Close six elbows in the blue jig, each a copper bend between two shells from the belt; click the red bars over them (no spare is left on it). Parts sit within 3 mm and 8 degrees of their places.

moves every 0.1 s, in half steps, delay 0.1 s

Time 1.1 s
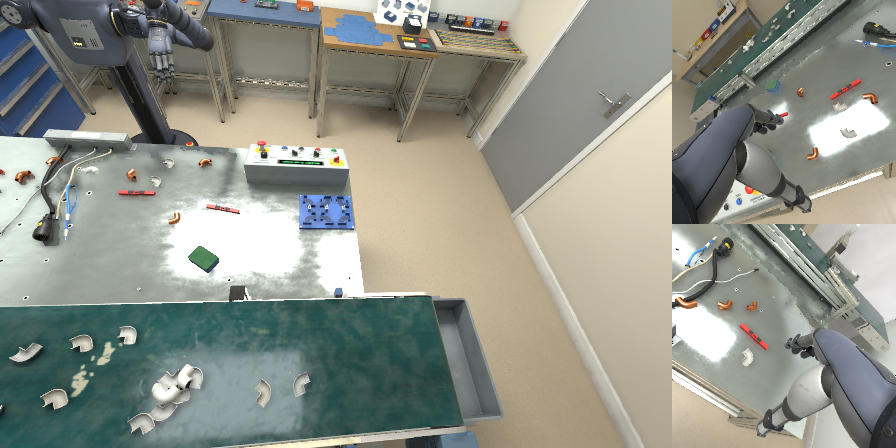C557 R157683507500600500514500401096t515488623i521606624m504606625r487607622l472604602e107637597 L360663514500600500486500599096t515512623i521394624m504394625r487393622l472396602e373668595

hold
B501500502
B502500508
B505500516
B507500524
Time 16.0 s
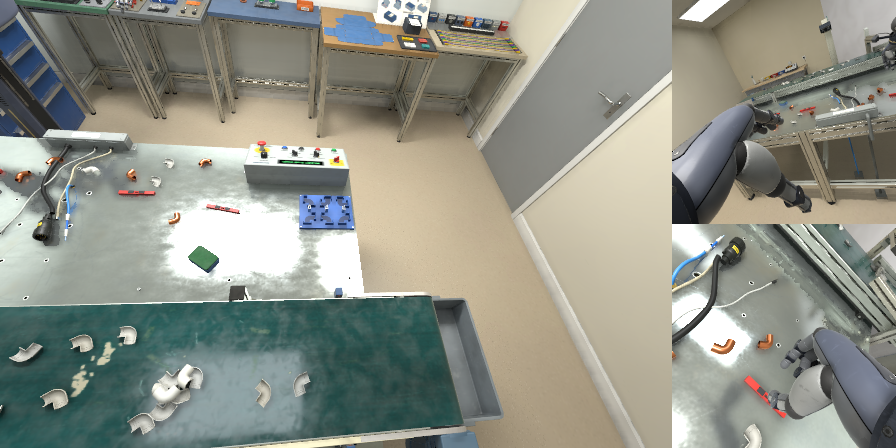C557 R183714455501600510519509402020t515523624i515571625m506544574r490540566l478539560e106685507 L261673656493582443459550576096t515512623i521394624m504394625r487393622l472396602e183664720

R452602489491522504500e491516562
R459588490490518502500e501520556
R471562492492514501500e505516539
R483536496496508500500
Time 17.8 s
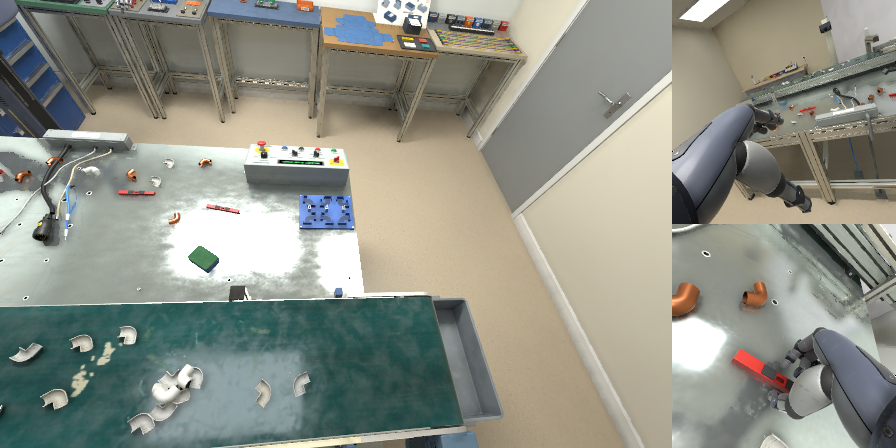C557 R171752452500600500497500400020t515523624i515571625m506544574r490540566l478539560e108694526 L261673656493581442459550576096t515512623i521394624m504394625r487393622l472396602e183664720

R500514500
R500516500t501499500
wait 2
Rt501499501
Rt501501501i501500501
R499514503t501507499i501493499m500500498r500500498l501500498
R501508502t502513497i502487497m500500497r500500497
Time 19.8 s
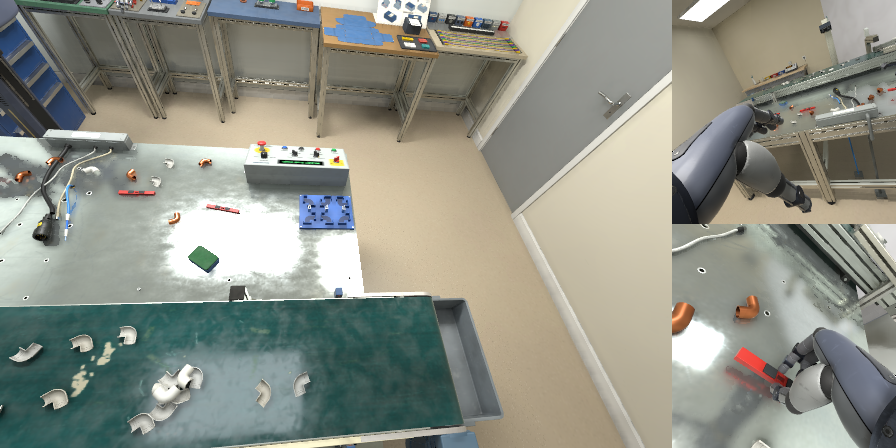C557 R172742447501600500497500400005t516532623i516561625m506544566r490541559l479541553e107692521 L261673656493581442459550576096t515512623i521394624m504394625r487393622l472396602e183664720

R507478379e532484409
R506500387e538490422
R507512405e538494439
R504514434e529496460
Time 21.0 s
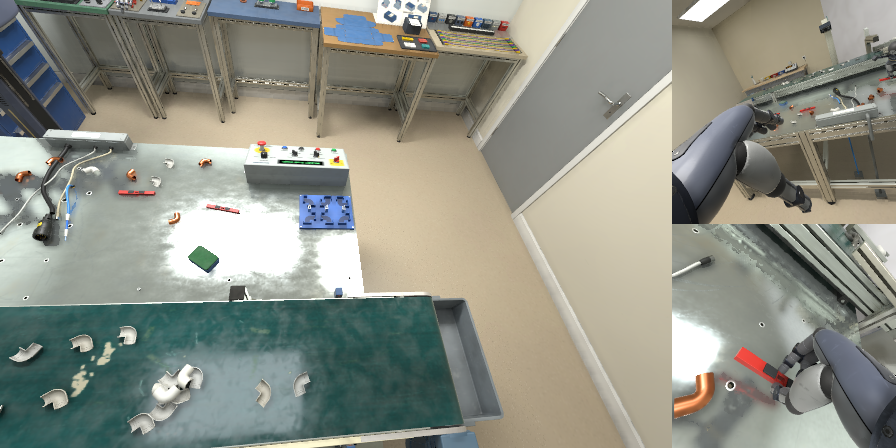C557 R174739412500600500497500400005t516533623i516561624m506544566r490542559l479541553e118687495 L261673656493582443459550576096t515512623i521394624m504394625r487393622l472396602e183664720

B509500500
B513500500
B517500500
B521500500
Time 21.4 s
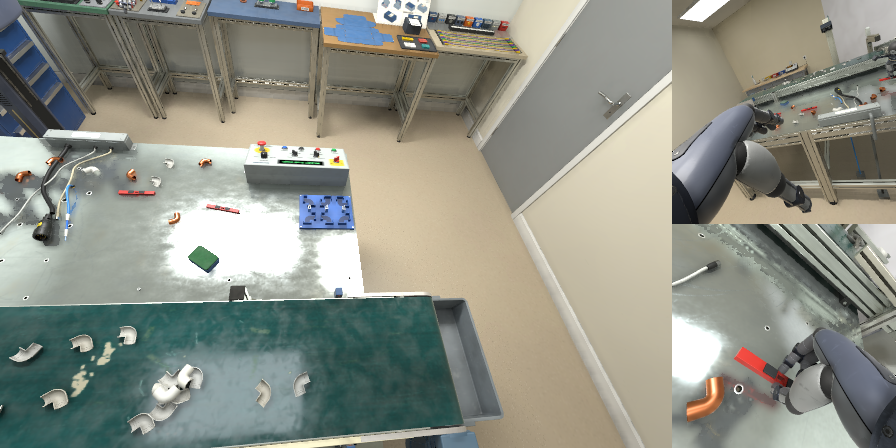C557 R178738412500600500497500400005t516533623i516561624m506544566r490542559l479541553e121687495 L266673656493582443459550576096t515512623i521394624m504394625r487393622l472396602e187664720

B525500500
B528500500
Ri500497500 B532500500
B535500500
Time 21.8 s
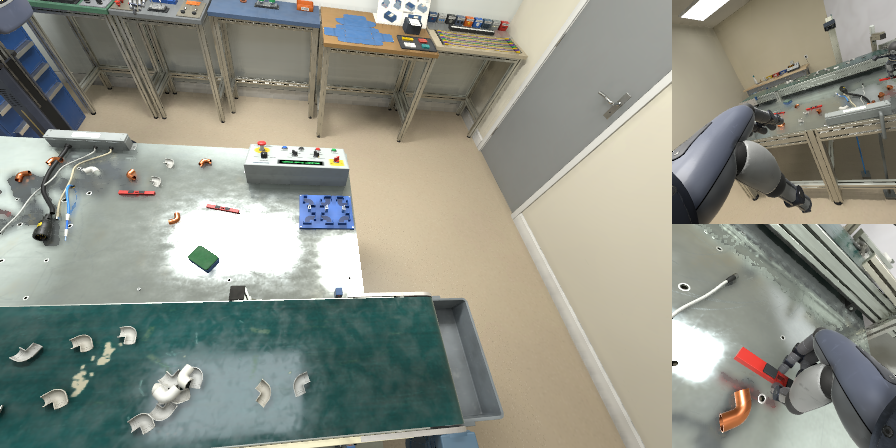C557 R190739413500600500497500400005t516533623i516561624m506544566r490542559l479541553e132687496 L278673656493582443459550576096t515512623i521394624m504394625r487393622l472396602e198664721

B538500499
Ri501496499 B542500499
R500500500 B545500499
Rt499503500 B548500500
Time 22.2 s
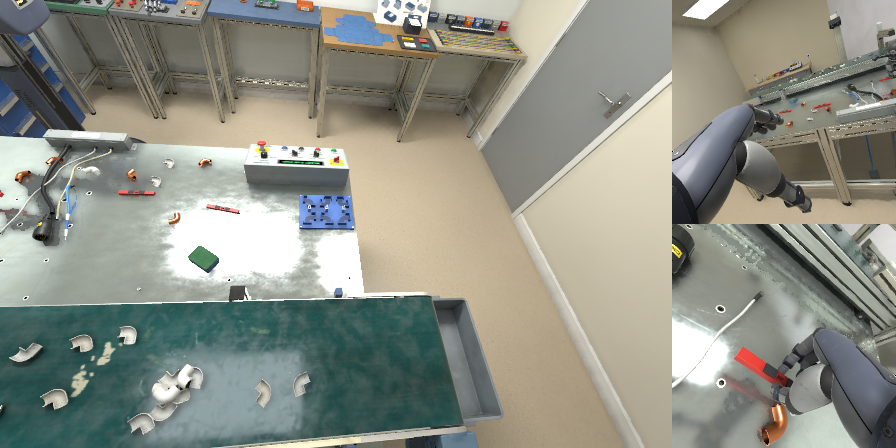C557 R207739414501600500497500400005t516533623i516561625m506544566r490542559l479541553e149687497 L295673657493582443459550576096t515512623i521394624m504394625r487393622l472396602e215664722

B551500499
B554500499
Rt501504499i500496499 B556500499
Ri500495499 B558500499
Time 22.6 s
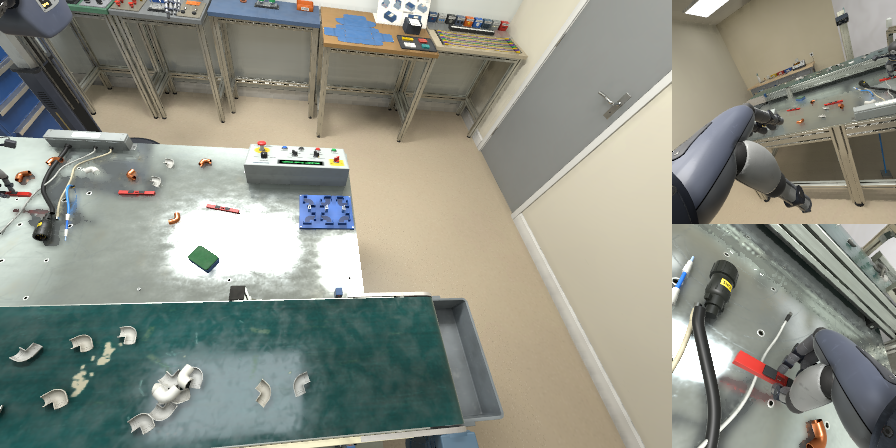C557 R230739415500600500496500400005t514533624i516561625m506544566r490542559l479541553e171687498 L319673658493582443459550576096t515512623i521394624m504394625r487393622l472396602e238664723

B561500499
B563500499
B565500499
B567500499
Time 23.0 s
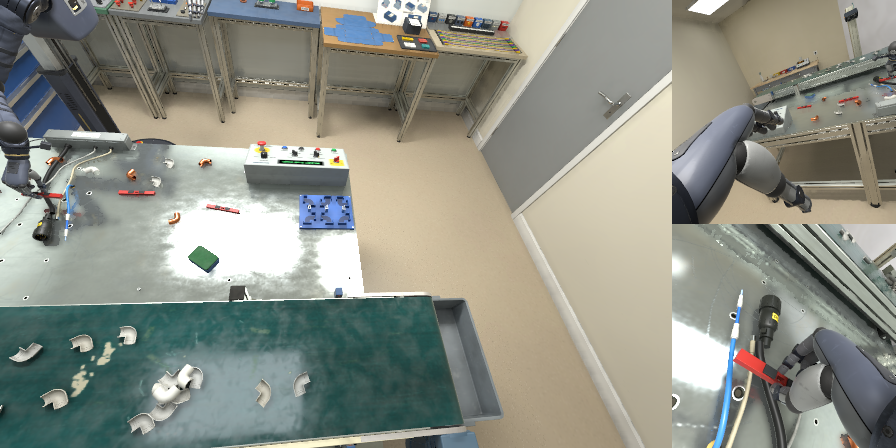C557 R256739417500600500496500400004t515533624i516560625m506544566r490542559l479541553e198687500 L346673659492582443459550576096t515512623i521394624m504394625r487393622l472396602e265664724

B569500499
B570500499
B571500499
B572500499
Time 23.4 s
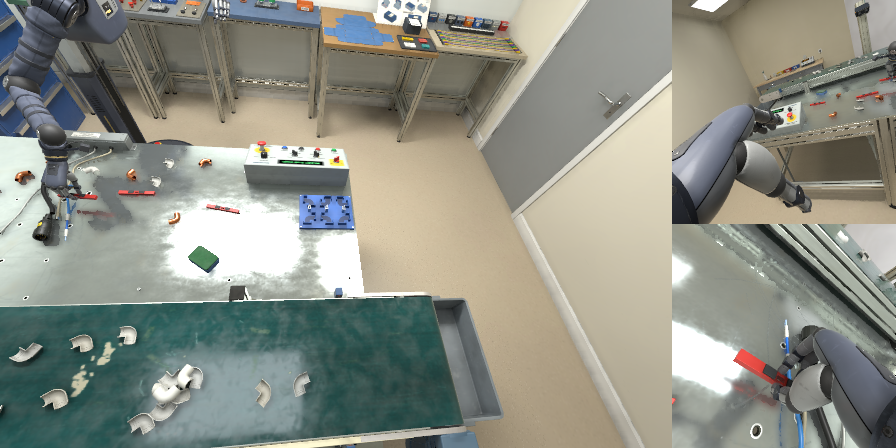C557 R287739418500600500496500400004t515533624i516560625m506544566r490542559l479541553e228687501 L377673661492582443460550577096t515512623i521394624m504394625r487393622l472396602e296664726

B573500499
B574500499
B574500499
B574500499
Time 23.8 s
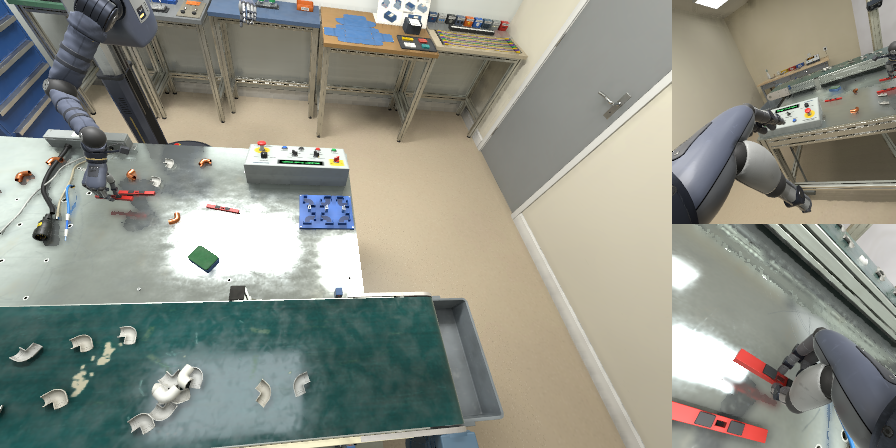C557 R319739420500600500496500400004t515533624i516560625m506544566r490542559l479541553e260687503 L410673662492582443460550577096t515512623i521394624m504394625r487393622l472396602e329664727

B574500499
B574500499
B574500499
B574500499
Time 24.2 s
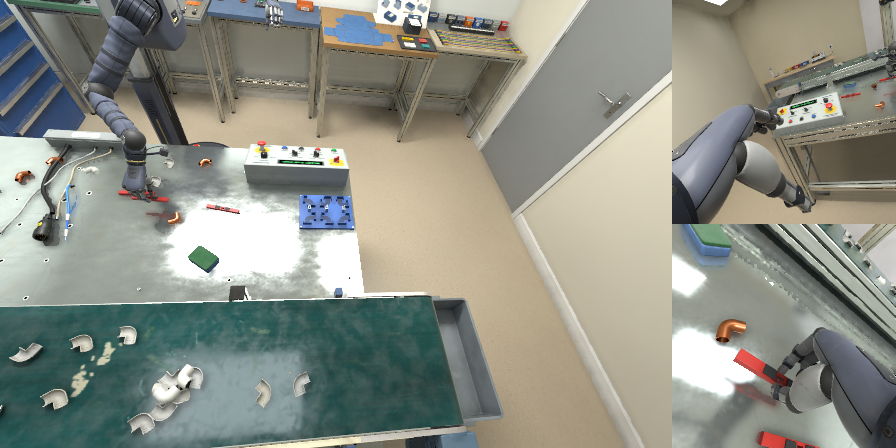C557 R352739421500600500495500400004t515533624i516560625m506544566r490542559l479541553e293687505 L443673663492582443460550577096t515512623i521394624m504394625r487393622l472396602e362664729

B573500499
B572500499
B571500499
B569500498
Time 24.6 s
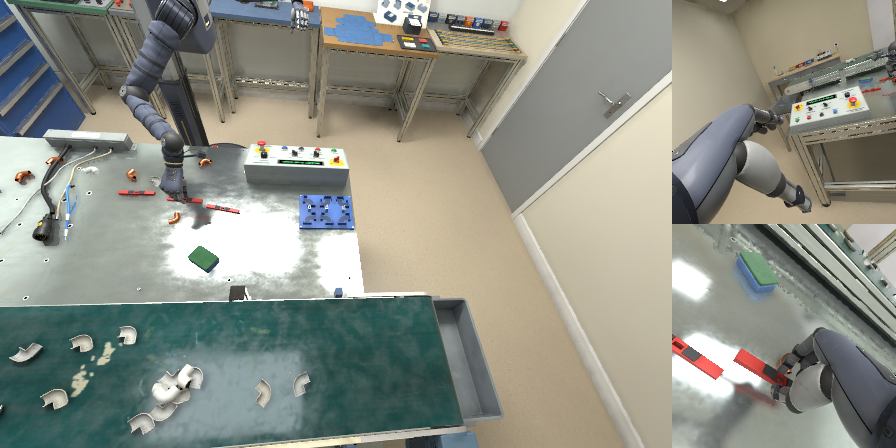C557 R384739422500600500495500400004t515533624i516560625m506544566r490542559l479541553e325687506 L476673664492582443460550577096t515512623i521394624m504394625r487393622l472396602e395664730

B567500498
B566500499
B564500499
B562500499
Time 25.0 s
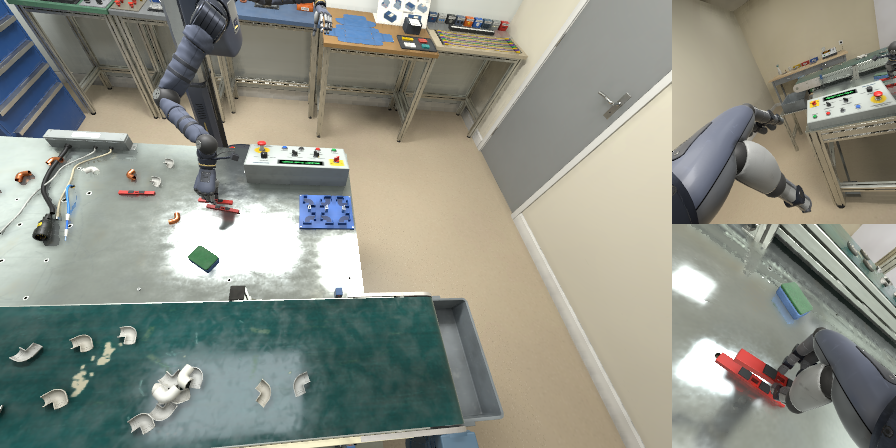C557 R413739424500600500495500400004t515533624i516560625m506544566r490542559l479541553e355687507 L506673665492582443460550577096t515512623i521394624m504394625r487393622l472396602e426664731

B560500499
B558500499
B555500499
B552500500
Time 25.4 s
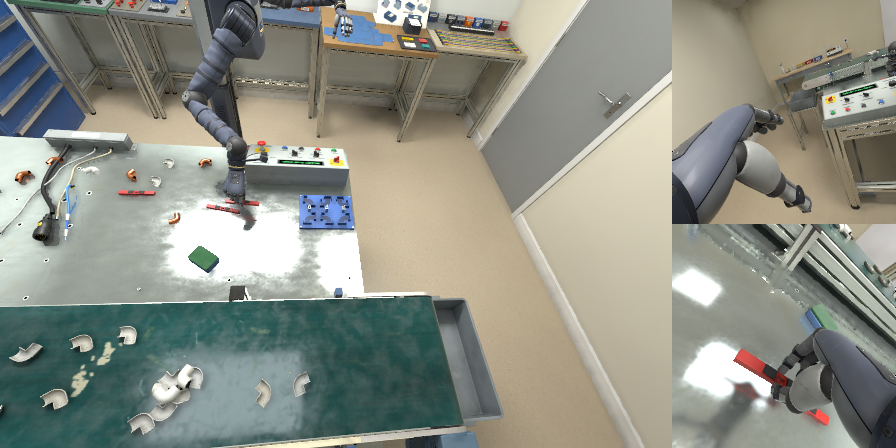C557 R439739424500600500494500400004t515533624i516560625m506544566r490542559l479541553e382687509 L533673666491582443461550577096t515512623i521394624m504394625r487393622l472396602e453664732

B549500500
B547500499
B544500499
B540500499
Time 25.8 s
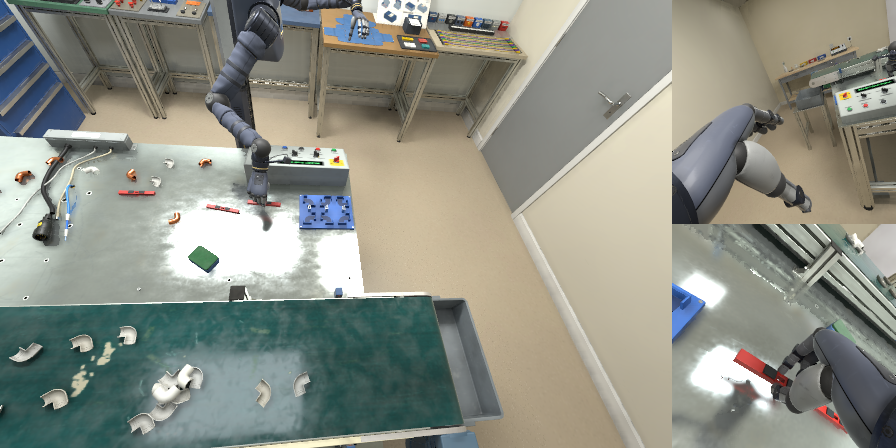C557 R460739425500600500494500400004t515533624i516560625m506544566r490542559l479541553e404687509 L554673666491581443461550577096t515512623i521394624m504394625r487393622l472396602e475664732

B537500500
B534500500
B530500500
B526500499
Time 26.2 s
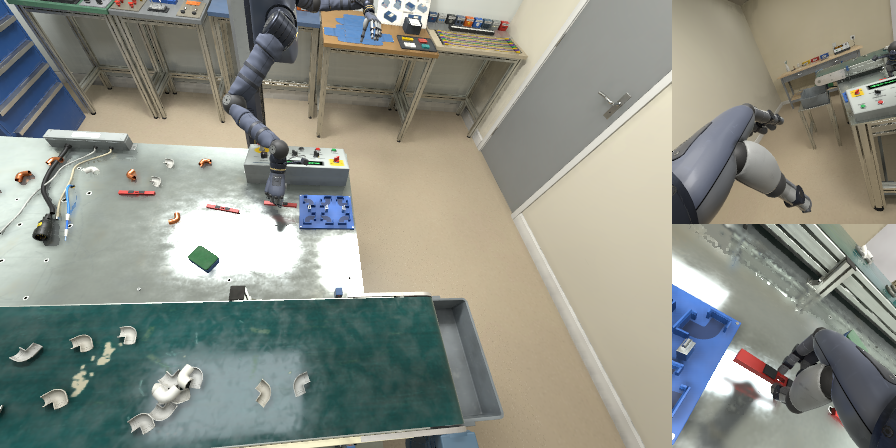C557 R476739426500600500494500400004t515533624i516560625m506544566r490542559l479541553e421687510 L571673666491581443461550577096t515512623i521394624m504394625r487393622l472396602e492664733

B522500499
B519500500
B515500500
B512500500
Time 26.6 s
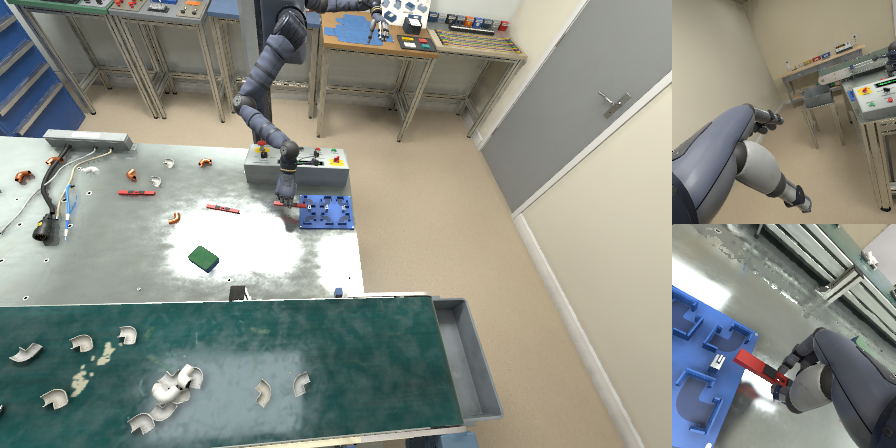C557 R485739426500600500494500400004t515533624i516560625m506544566r490542559l479541553e431687510 L580673667491582443461550577096t515512623i521394624m504394625r487393622l472396602e503664733

B508500500
hold
hold
hold
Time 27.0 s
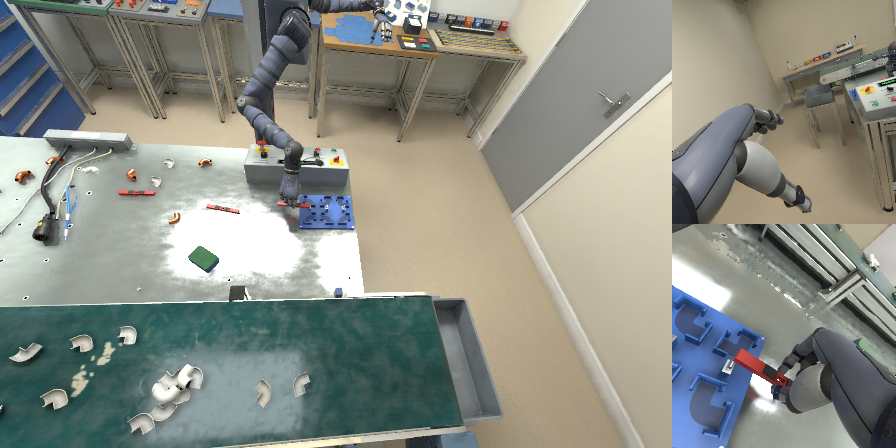C557 R488739426500600500494500400004t515533624i516560625m506544566r490542559l479541553e434687510 L583673667491581443461550577096t515512623i521394624m504394625r487393622l472396602e507664733

hold
hold
R502500499
R508496493
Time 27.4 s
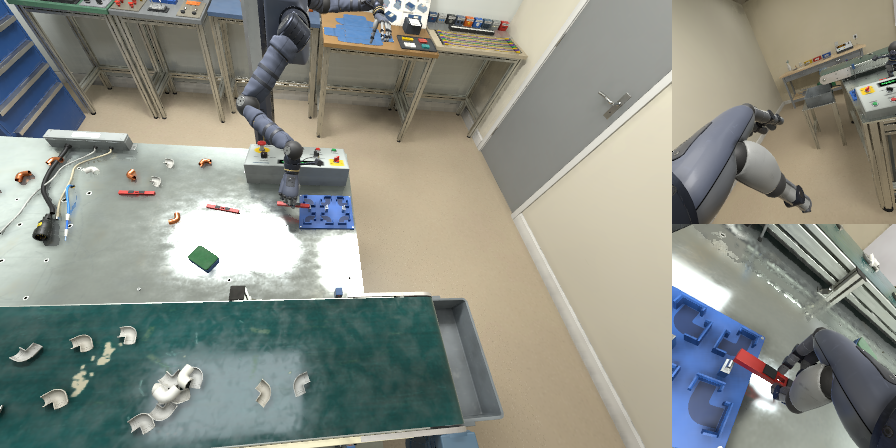C557 R488739426500600500494500400004t515533624i516560625m506544566r490542559l479541553e434687510 L583673667491582443461550577096t515512623i521394624m504394625r487393622l472396602e506664733

R519492484500498500500
R537488468500496500500
R554486452500494500500
R570486439500492500500
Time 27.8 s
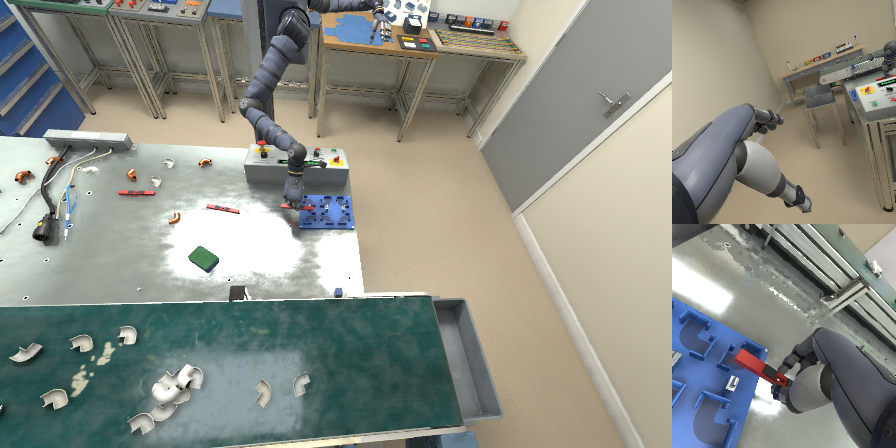C557 R494737421500600500496500400004t515533624i516560625m506544566r490542559l479541553e438687506 L582673667491581443461550577096t515512623i521394624m504394625r487393622l472396602e506664733

R578492432500490500500
R578510432500490500500
R575530435498492501500
R564540444498492501500
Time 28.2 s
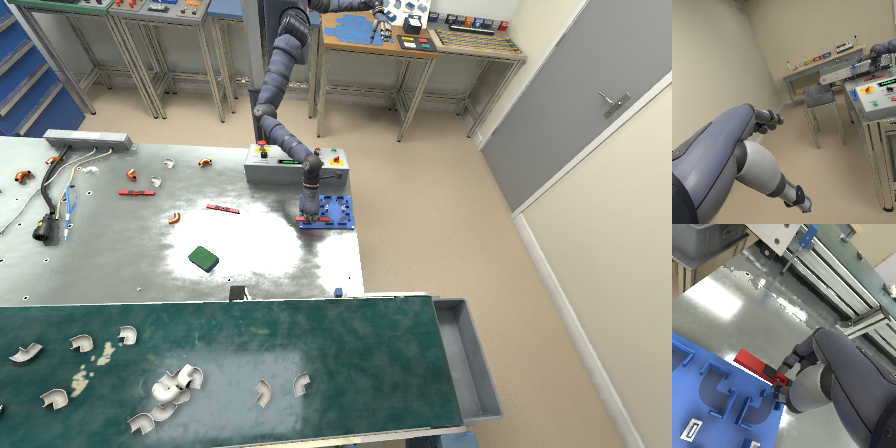C557 R511738406500600501503501400004t515533624i516560625m506544566r490542559l479541553e454684493 L583673667491582443461550577096t515512623i521394624m504394625r487393622l472396602e506664733

R551542456498492501500
R535534469
R521520483497498499500
R509510494
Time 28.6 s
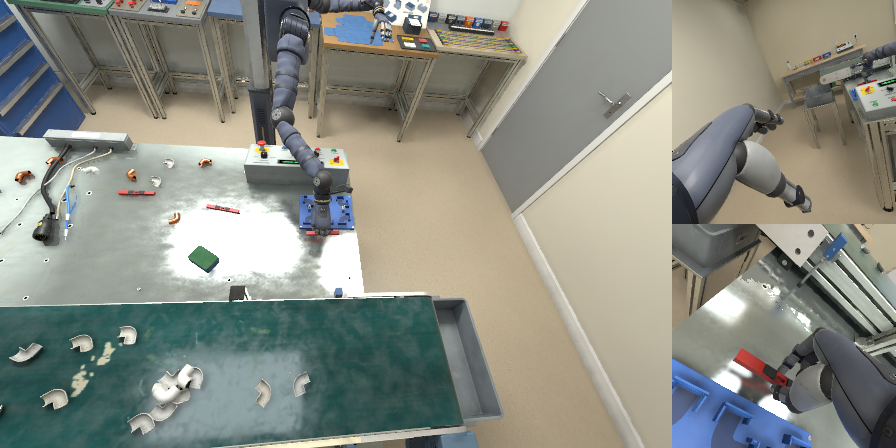C557 R521745397500600500507500400004t515533624i516560625m506544566r490542559l479541553e472681486 L583673667491582443461550577096t515512623i521394624m504394625r487393622l472396602e506664733

hold
hold
R500500500
hold
R500506500
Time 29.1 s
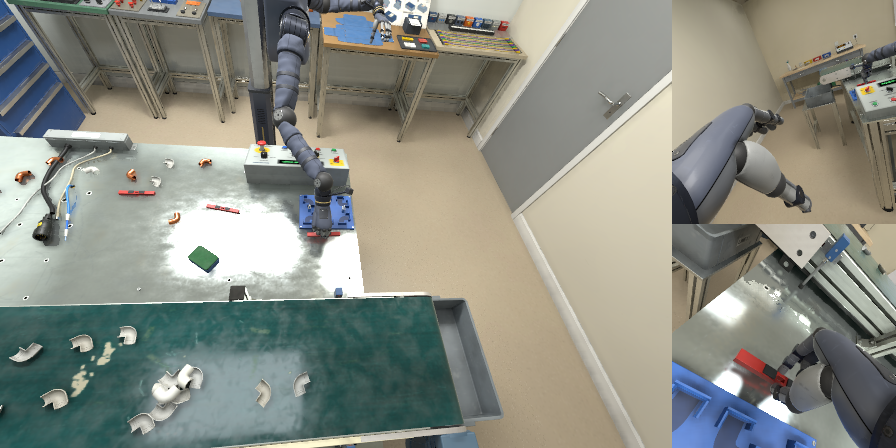C557 R521746396500600500508500400004t515533624i516560625m506544566r490542559l479541553e474681486 L583673667491582443461550577096t515512623i521394624m504394625r487393622l472396602e506664733

R500510500
R500516500
R500518500
R499514503
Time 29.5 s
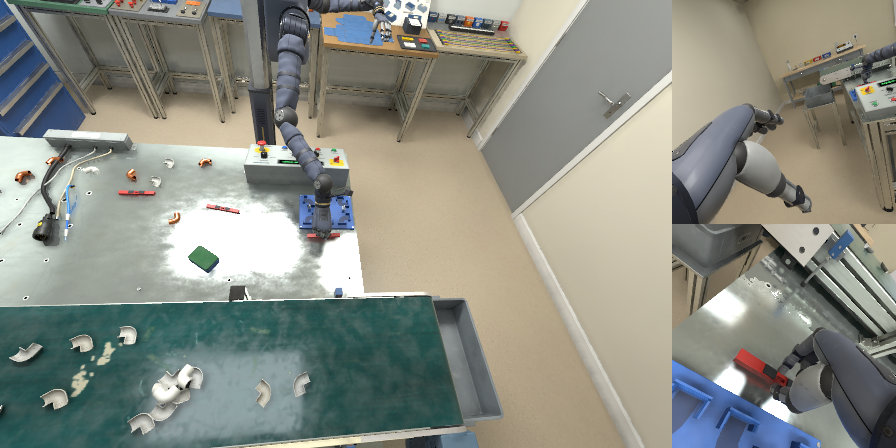C557 R521749396500600500508500400004t515533624i516560625m506544566r490542559l479541553e476681486 L583673667491582443461550577096t515512623i521394624m504394625r487393622l472396602e506664733

R500510500t501503500i501496499
R500506500t500501500i500499500
R500502500t500499500i500501500
Rt500498500i500502500
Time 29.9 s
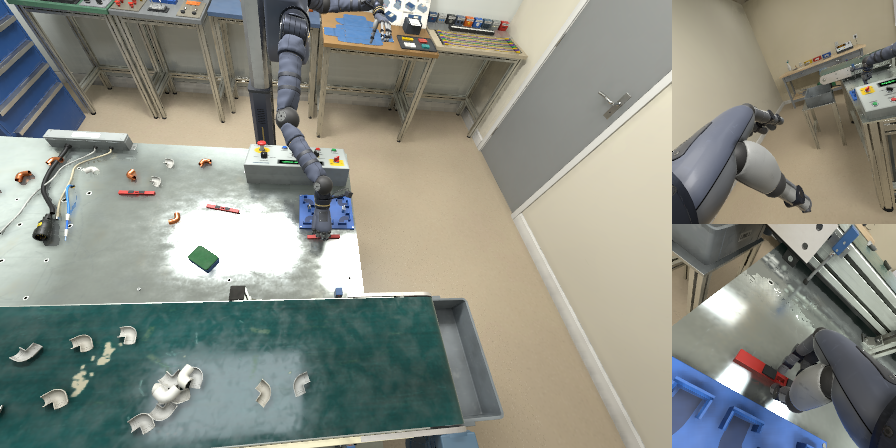C557 R521751396500600500508500400005t515532624i516561625m506544566r490542559l479541553e477681486 L583673667491582443461550577096t515512623i521394624m504394625r487393622l472396602e506664733

R498496501t500501500i500499500
R496474501500502500500t500500499i500501500
R487448505502506499500t500493500i499508500m500500502r500500502l500500502
R459428516502516499500m500500505r500499505l501498503
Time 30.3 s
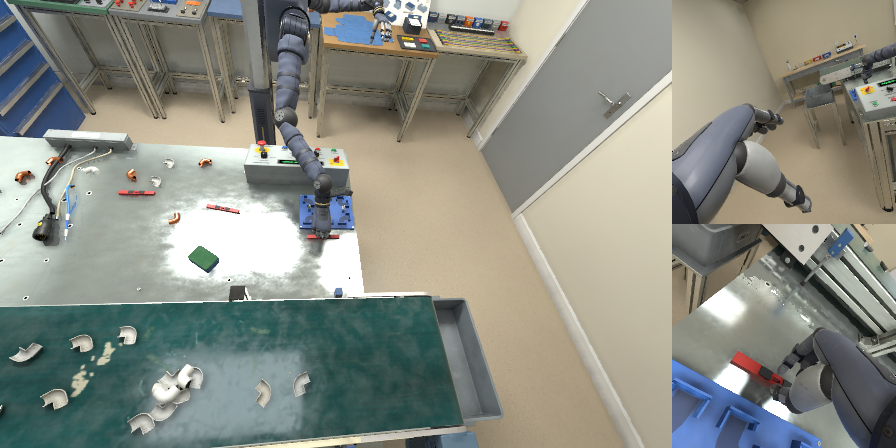C557 R521747397500600500507500400007t515531624i516562625m506544566r490542559l479541553e475681486 L583673667491582443461550577096t515512623i521394624m504394625r487393622l472396602e506664733

R427420527500524500500l501498503
R402436535501530502500t500497500m500501504r500498503l501499503e405500526
R386458539501532502500i500501500m500500502r500500502l500500502e410504534
R379478542502532499500m500500502r500500502
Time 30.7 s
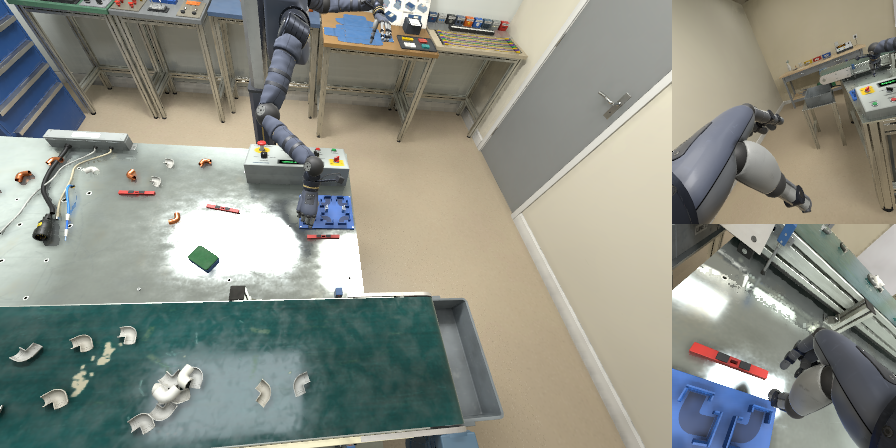C557 R503732403500600500487500401018t515524624i515570625m507544571r490540564l479539557e458681489 L583673667491581443461550577096t515512623i521394624m504394625r487393622l472396602e506664733

R377492543502530499500m500500502l500500502
R375498544501530502500m500500502r500500501
R376500546501532502500e436508556
R376502546503532501500e441504556
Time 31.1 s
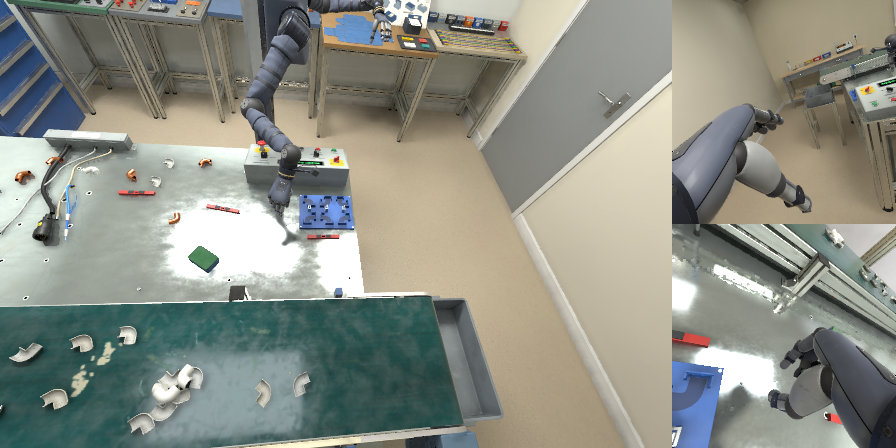C557 R476730412500600500465500406019t515523624i515570625m507544573r490540566l479539559e441684501 L583673667491581443461550577096t515512623i521394624m504394625r487393622l472396602e506664733

R377502543503532501500e448502558
R377502543500530500500e452502558
R377502543500530500500e456500557
R378502545501532502500e462496554
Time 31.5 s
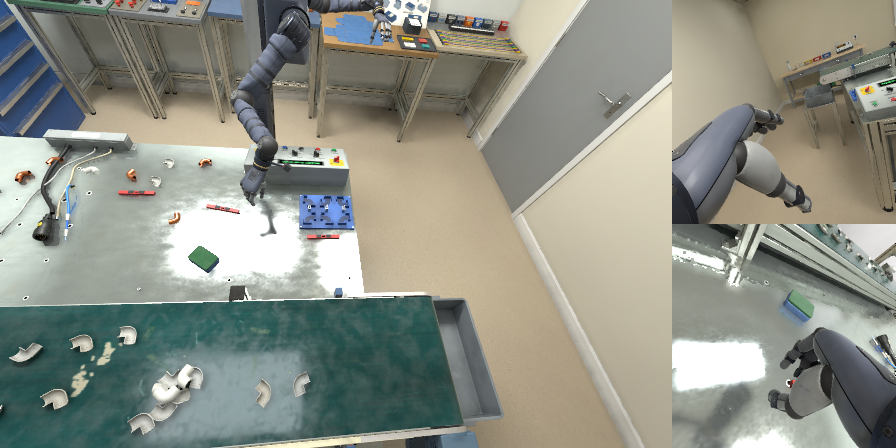C557 R449730422500600500443500418019t515523624i515570625m507544574r490540566l479539560e428685514 L583673667491582443461550577096t515512623i521394624m504394625r487393622l472396602e506664733

R378502545501532502500e464494551
R377504543500530500500
R381508542500530500500
R393512539501528502500
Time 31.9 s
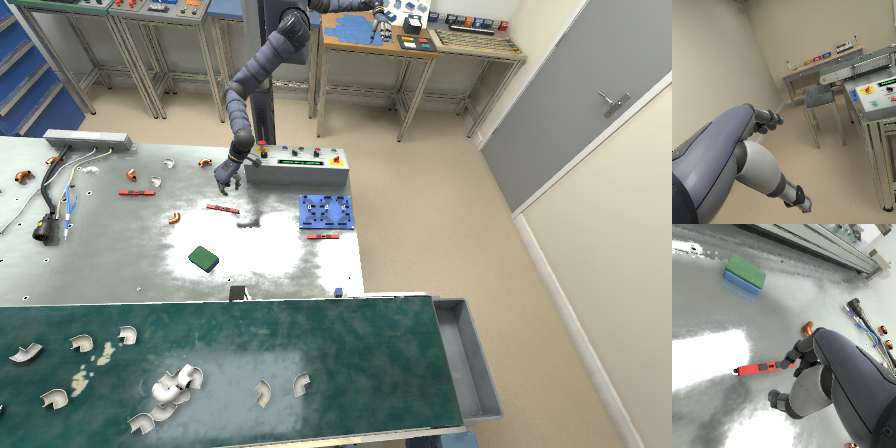C557 R421731432500600500425500433019t515523624i515570625m507544574r490540566l479539560e420684526 L583673667491581443461550577096t515512623i521394624m504394625r487393622l472396602e506664733

R408516535501524502500
R436514524500516500500
R462508513500510500500
R483504505
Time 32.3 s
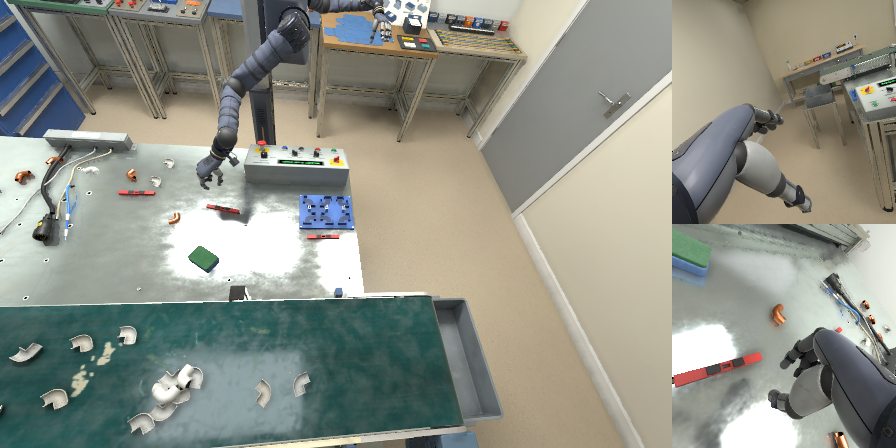C557 R404734438501600500416500446019t515523624i515570625m507544574r490540566l479539560e417684533 L583673667491581443461550577096t515512623i521394624m504394625r487393622l472396602e506664733

hold
hold
hold
hold
B499500500
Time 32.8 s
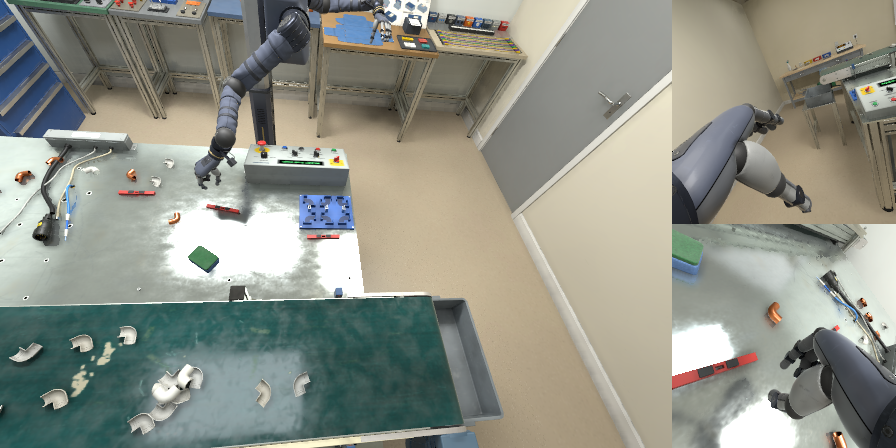C557 R403734439500600500415500447019t515523624i515570625m507544574r490540566l479539560e417684533 L583673667491582443461550577096t515512623i521394624m504394625r487393622l472396602e506664733

B495500500
B490500501
B485500501
B480500501
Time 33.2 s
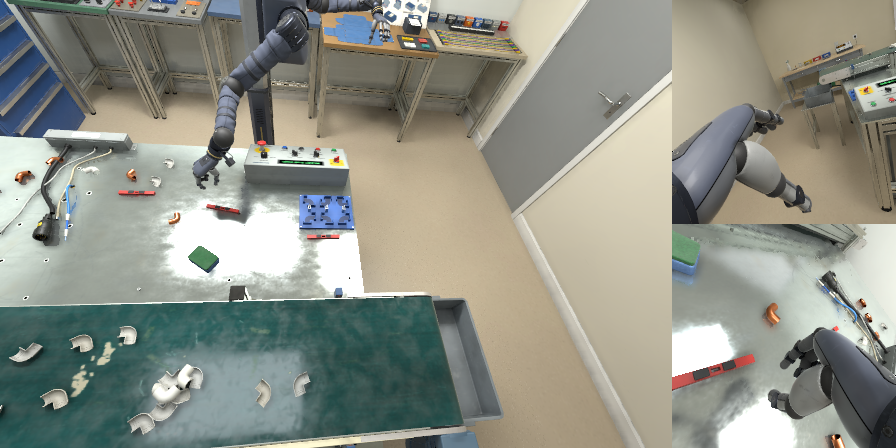C557 R400734438500600500415500447019t515523624i515570625m507544574r490540566l479539560e415684533 L580673667491581443461550577096t515512623i521394624m504394625r487393622l472396602e504664733

B475500502
R498500501 B470500502
B465500503
B460500503
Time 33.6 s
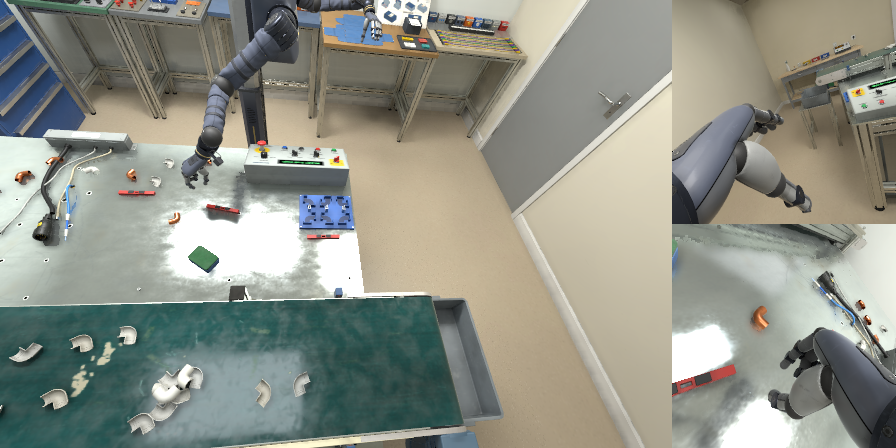C557 R389734438500600500416500446019t515523624i515570625m507544574r490540566l479539560e404684532 L568673667491581443461550577096t515512623i521394624m504394625r487393622l472396602e493664733

B456500503
B452500503
B448500504
B445500504
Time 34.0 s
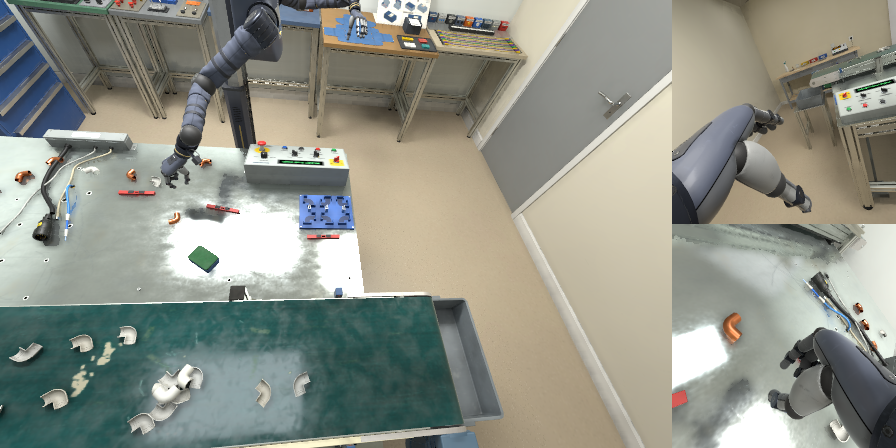C557 R370734437500600500416500446019t515523624i515570625m507544574r490540566l479539560e386684531 L547673667492581443460550577096t515512623i521394624m504394625r487393622l472396602e473664733

B442500504
B439500505
B436499505
B433499505
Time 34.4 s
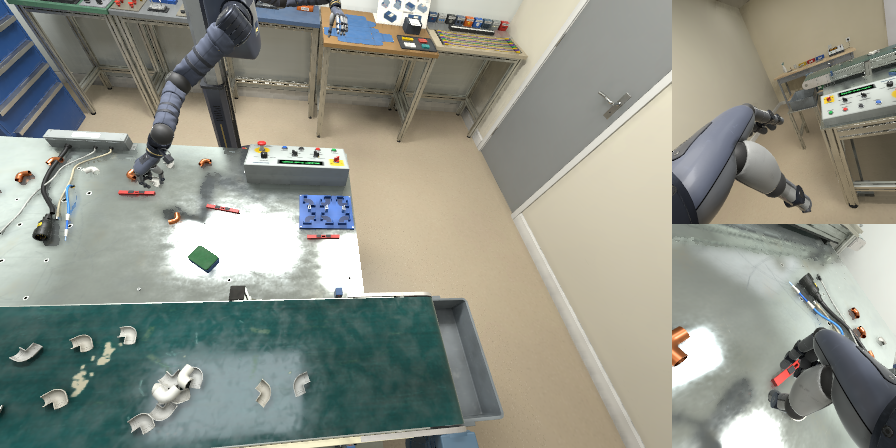C557 R346734435500600500417500445019t515523624i515570625m507544574r490540566l479539560e361684529 L520673667493581442459550576096t515512623i521394624m504394625r487393622l472396602e445664732

B431500503
B430500503
B429500505
B427499506
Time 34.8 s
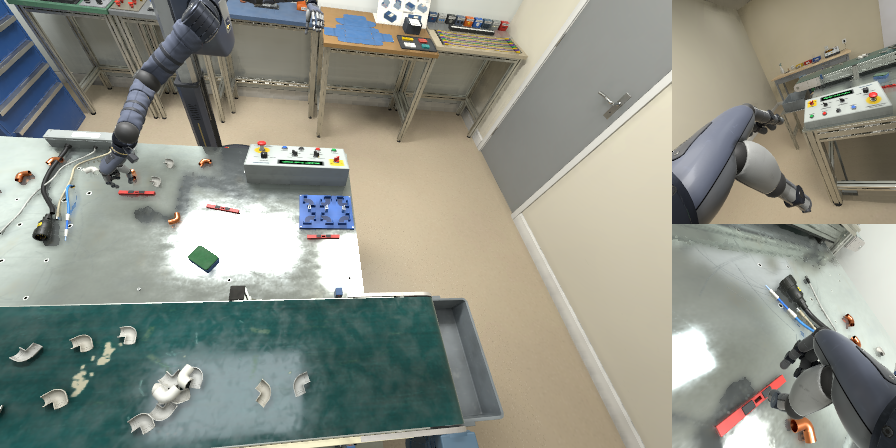C557 R318734432500600500418500443019t515523624i515570625m507544574r490540566l479539560e332684527 L488673667494581442458550576096t515512623i521394624m504394625r487393622l472396602e413664731

B427499505
B427500504
B427500503
B428500505
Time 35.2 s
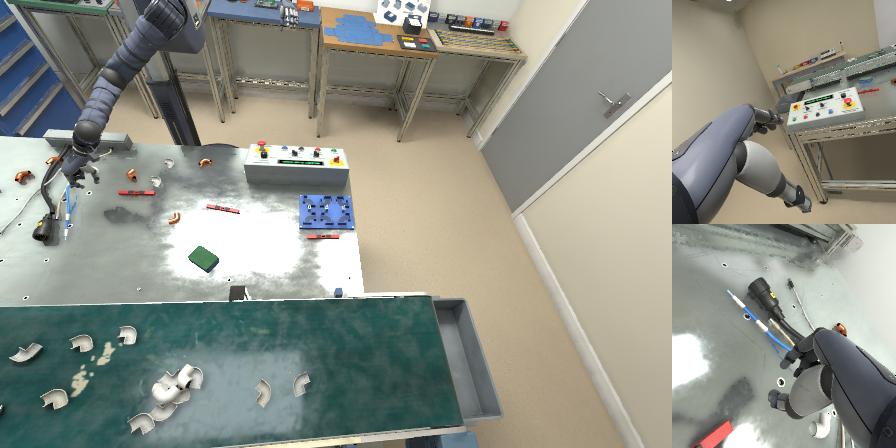C557 R287734428500600500418500442019t515523624i515570625m507544574r490540566l479539560e300684524 L454673666494581442457550575096t515512623i521394624m504394625r487393622l472396602e379664729

B429499505
B430499505
B432500504
B434500503
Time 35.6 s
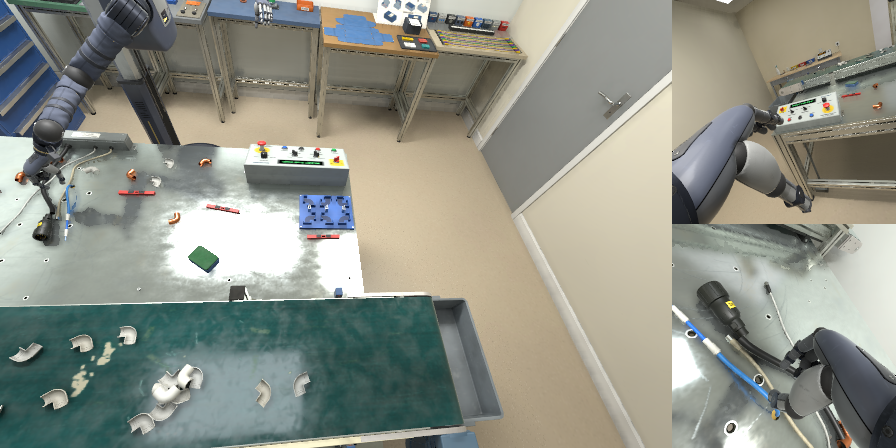C557 R259734425500600500419500441019t515523624i515570625m507544574r490540566l479539560e270684520 L422673665495581442455550574096t515512623i521394624m504394625r487393622l472396602e345664726

B436500504
B439500505
B442500504
B445500504
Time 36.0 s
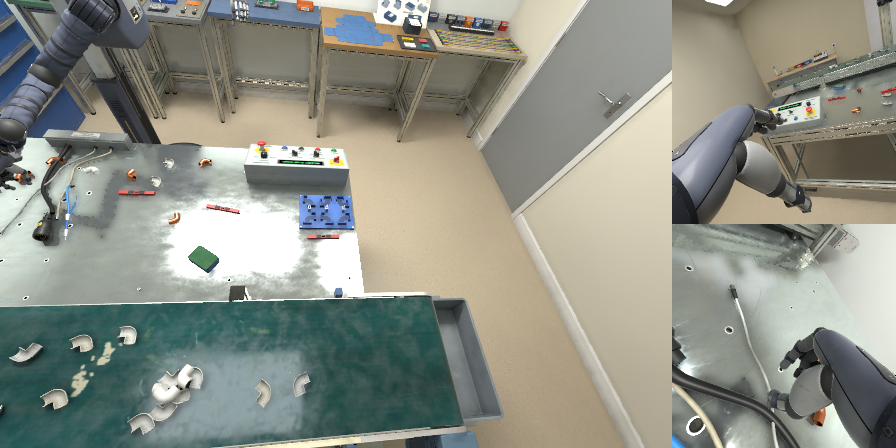C557 R233734421500600500420500440019t515523624i515570625m507544574r490540566l479539560e242684517 L393673663496582442455550574096t515512623i521394624m504394625r487393622l472396602e315664724

B449500504
B453500504
B457500503
B461500503
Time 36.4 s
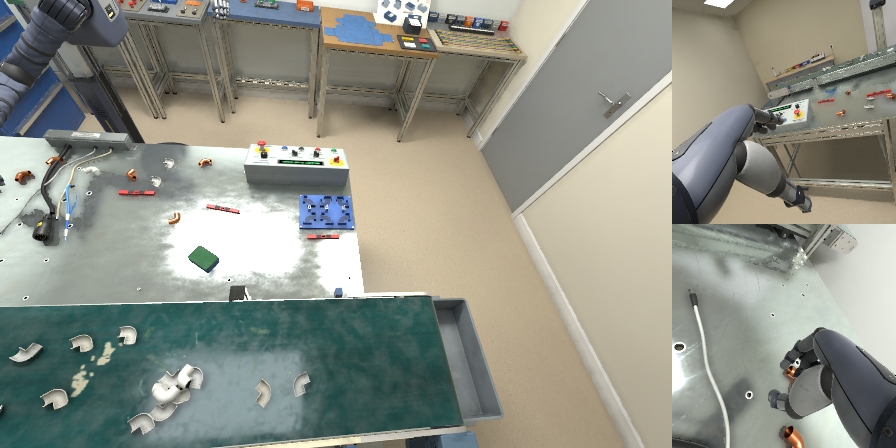C557 R213734418500600500421500439019t515523624i515570625m507544574r490540566l479539560e220684514 L370673662497582442454550573096t515512623i521394624m504394625r487393622l472396602e291664721

B466500503
B471500502
B475500502
B480500501
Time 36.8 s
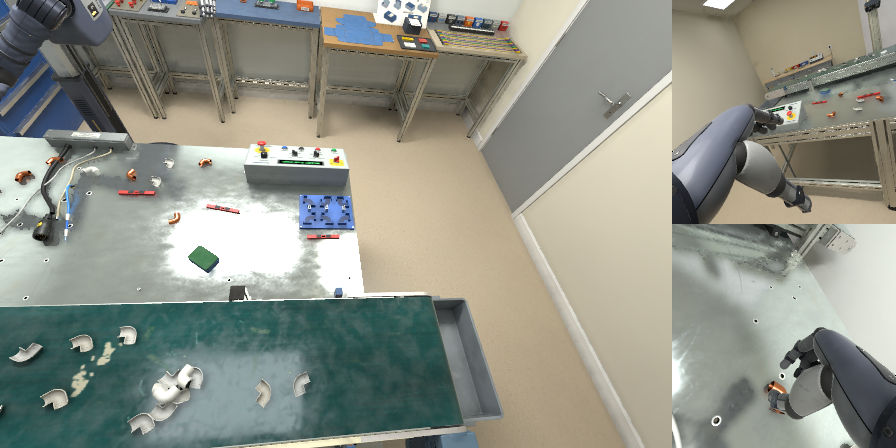C557 R199734416500600500421500439019t515523624i515570625m507544574r490540566l479539560e206684511 L355673661497582442453550573096t515512623i521394624m504394625r487393622l472396602e274664720

B486500501
B491500500
hold
hold
